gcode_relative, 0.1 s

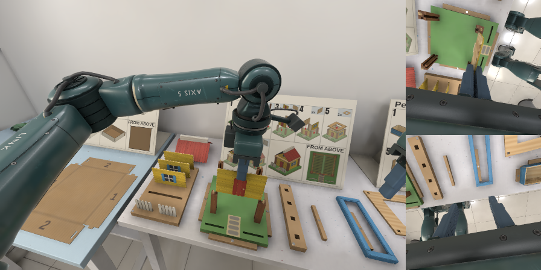R 405 -312 200, 0 0 -100, 4 -100 0, 55. L 409 -7 182, 0 0 -100, -100 2 0, 3. Base. Camera 117 19 462, 83 18 -53, 22 -98 0

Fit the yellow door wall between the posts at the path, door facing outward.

T2 G91 G1 X0.2 Y0.0 Z-2.2 A0.0 B0.0 C0.0 S0.5
